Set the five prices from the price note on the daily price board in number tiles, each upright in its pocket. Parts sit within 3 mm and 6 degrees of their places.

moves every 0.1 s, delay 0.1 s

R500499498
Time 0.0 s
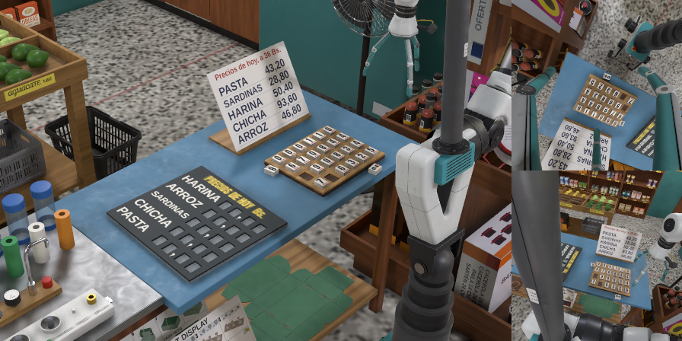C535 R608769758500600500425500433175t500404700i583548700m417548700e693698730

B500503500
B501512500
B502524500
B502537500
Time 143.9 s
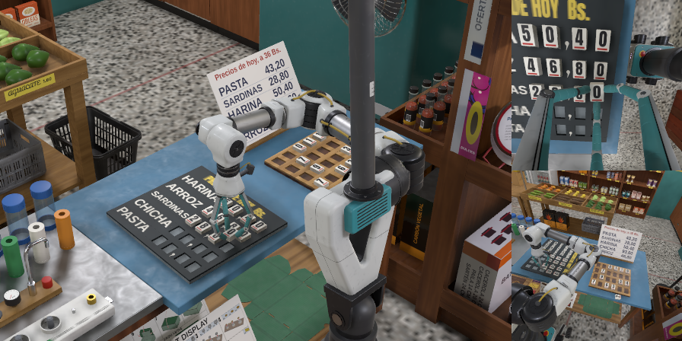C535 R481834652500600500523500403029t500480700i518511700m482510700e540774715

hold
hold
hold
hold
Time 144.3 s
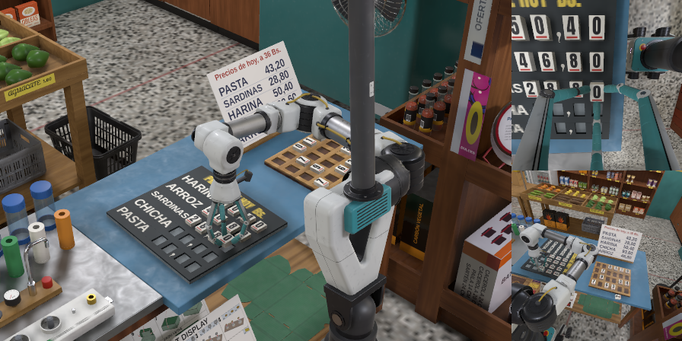C535 R480836650500600500520500402029t500480700i518511700m482510700e539775715

R500503498
R499507498
R499509498
R499508498
R500507498
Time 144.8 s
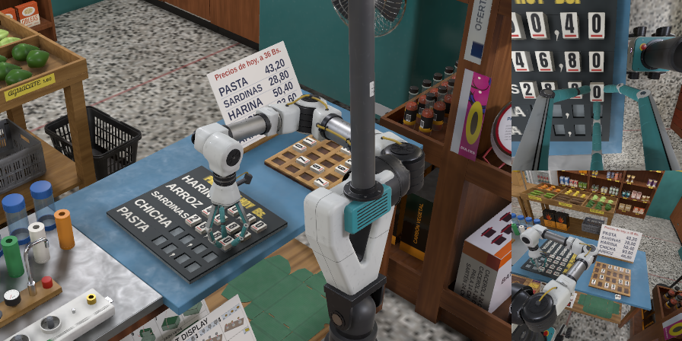C535 R480838650500600500520500402029t500480700i518511700m482510700e539776715

R500506499
R500505499
R500504499
hold
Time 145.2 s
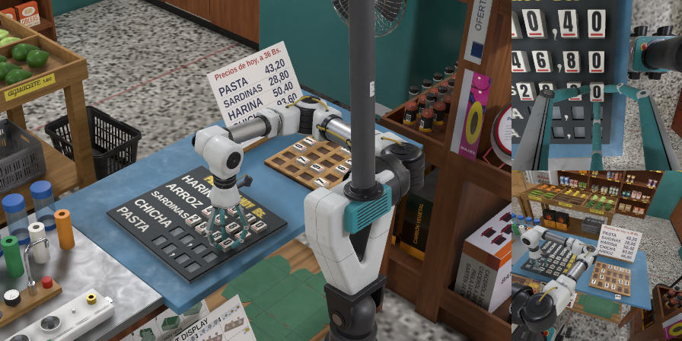C535 R480840650500600500520500402029t500480700i519511700m483510700e539777715

R500501498
hold
hold
hold
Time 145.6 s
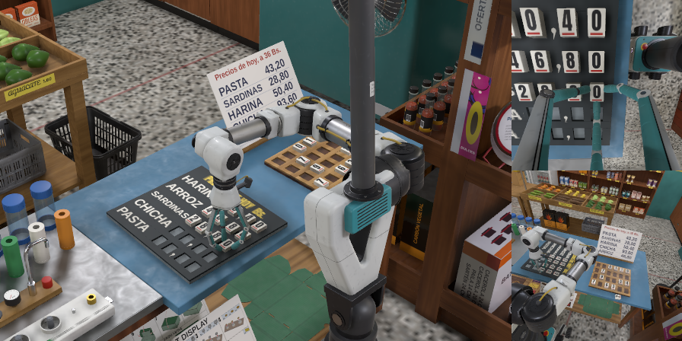C535 R480840650500600500520500402029t500479700i519511699m483510700e539778715

hold
R500500498
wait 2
Rt500501500i499500500m500500499
Rt500501500i500501500m500501500
Rt500499500i501500500m499501500
Rt500499500i501500500
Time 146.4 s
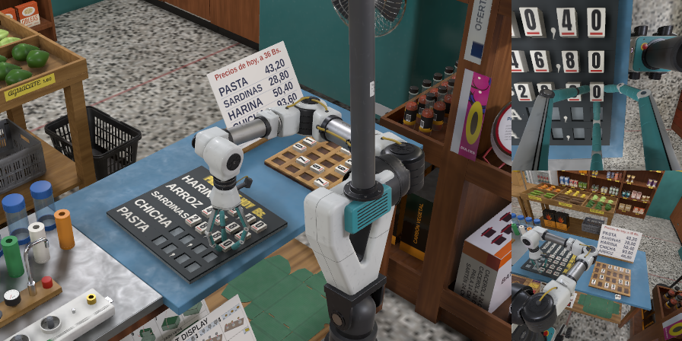C535 R480841649500600500520500402032t500477700i520511700m482511700e539778715

Rt500498500i502501500m498501500
Rt500497500i502501500m497501500
Rt500496500i503502500m497502500
Rt500496500
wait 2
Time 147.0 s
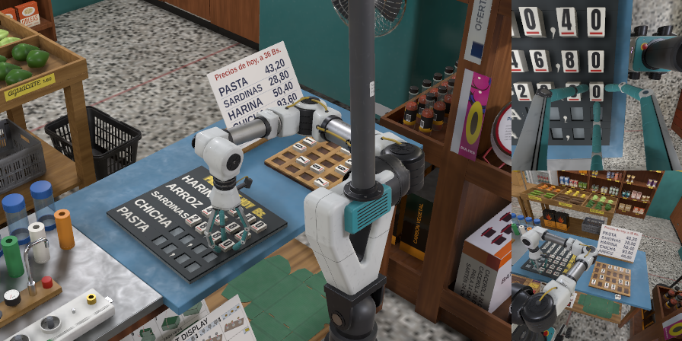C535 R480841649500600500520500402039t500473700i523513700m478513700e539778715

hold
R500499499
R500498499i501500500
hold
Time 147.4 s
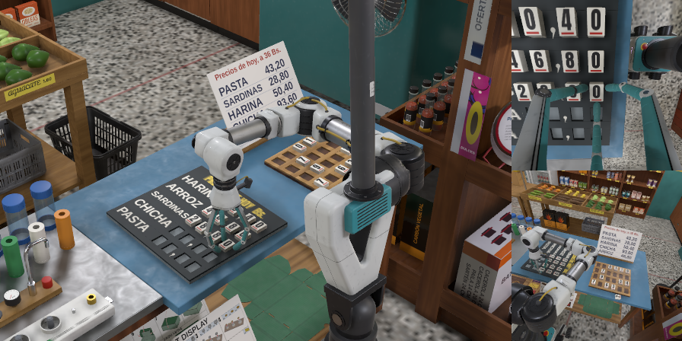C535 R480841649500600500520500402040t500473700i523513700m478513700e539778715

R500494499
R500489499i499499500
R501484501500499500500t500501500
R504482505500497500500m499500500
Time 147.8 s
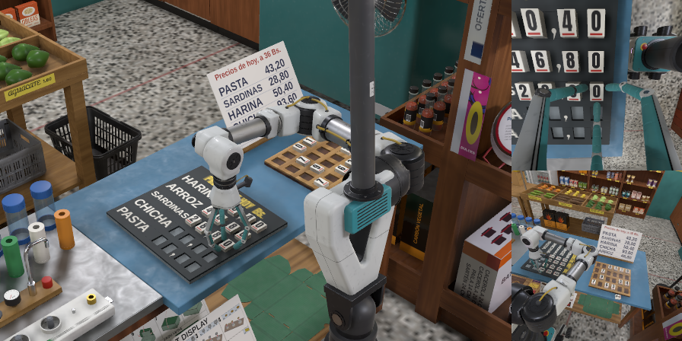C535 R480839650500600500520500402040t500473700i523513700m478513700e539776715

R511484514500493500500i499500500
R520487525500487500500
R530491538500480499500
R540495552500474499500t500501500m501500500
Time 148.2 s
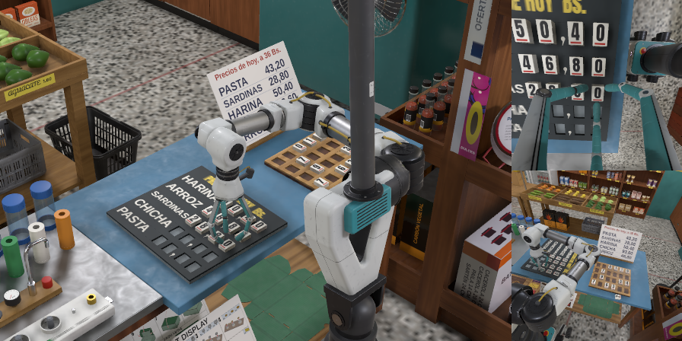C535 R483834653500600500526500404039t500474700i522513700m477513700e543775717

R547497562500469500500
R552499567500466500500e588497528
R554499569500465500500
R554499569501464499500
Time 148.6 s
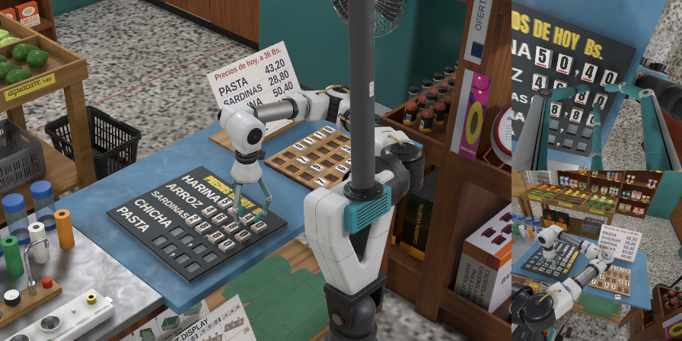C535 R498833674499600499558500419038t500475700i522513700m478513700e572774728

R553499569501464499500
R553499569501464499500
R553498569501464500500
R553498570501464500500
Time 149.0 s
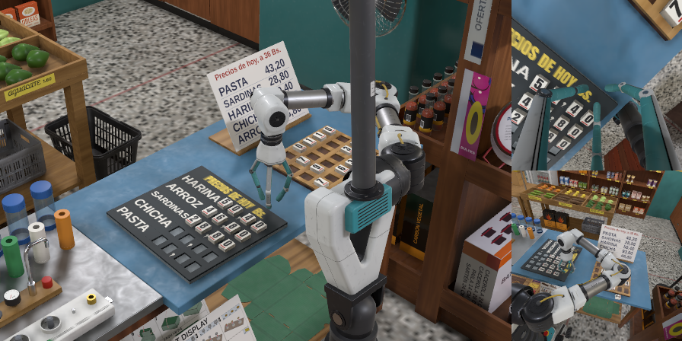C535 R515833696500600500585500447038t500475700i522513700m478513700e600773729

R553499570501464500500
R553499570501464499500e568493483
R552499568501465499500e561492481
R550498564500466500500
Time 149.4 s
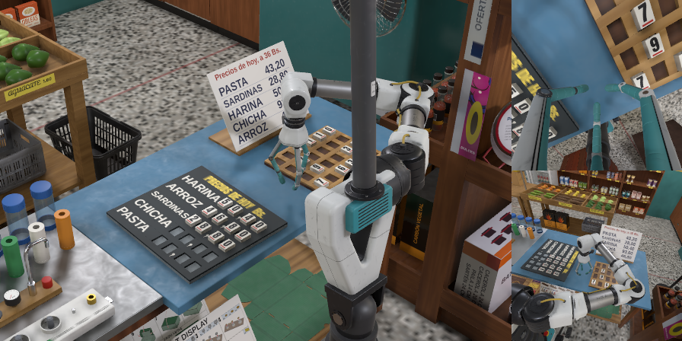C535 R532834719500600500599500483038t500475700i522513700m478513700e622771724

R545499557500470500500
R538502548501474500500
R528504537501480500500
R519505525501486500500
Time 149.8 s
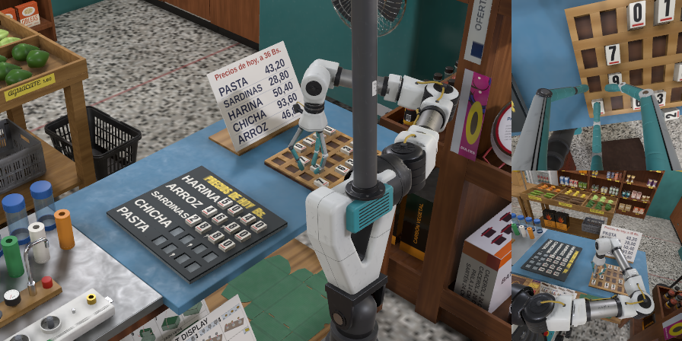C535 R546834737500600499599500515038t500475700i522513700m478513700e634770719

R512505515501492500500
hold
hold
hold
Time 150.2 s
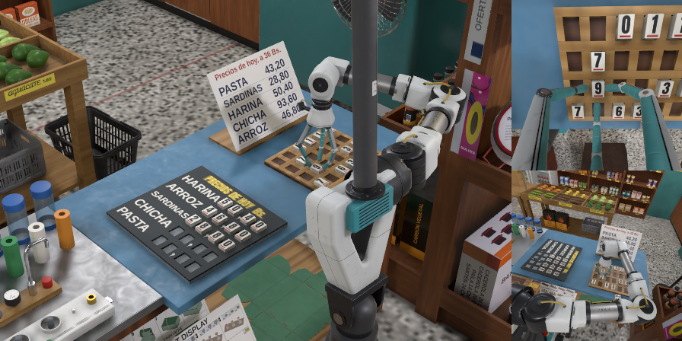C535 R550836742500600500597501525038t500475700i522513700m478513700e636770718

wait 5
R499497499
hold
hold
R500499498
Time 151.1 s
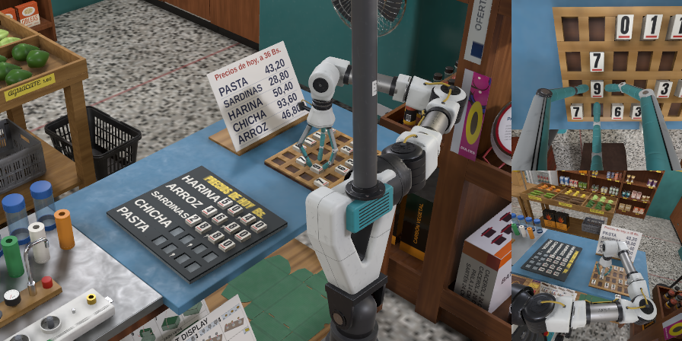C535 R550835742500600500597500525038t500475700i522513700m478513700e636770718

R500499498
hold
R500500499t500498500i501501500m498501500
R501505499
R501510498500499499500
R501513498
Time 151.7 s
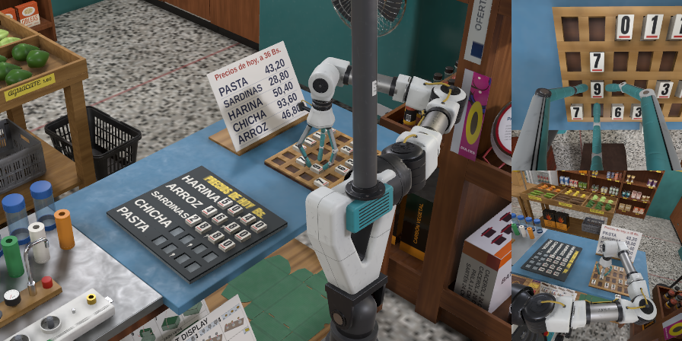C535 R551837742500600500597500525041t500473700i523513700m477514700e636771718

R500512498
hold
hold
hold
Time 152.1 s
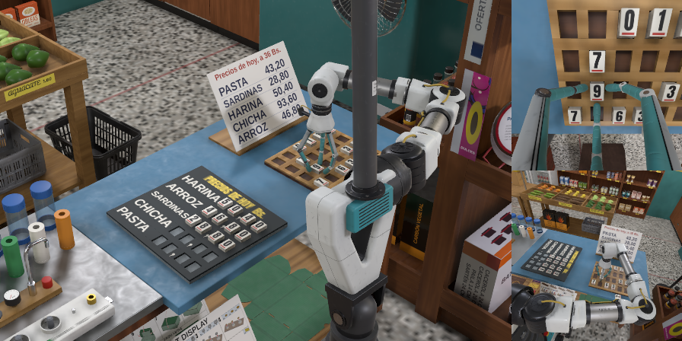C535 R551840742501600500597500525042t500473700i523513700m476514700e636771718

hold
Rt500507500i494496500m506496500
hold
hold
Rt500504499i497498500
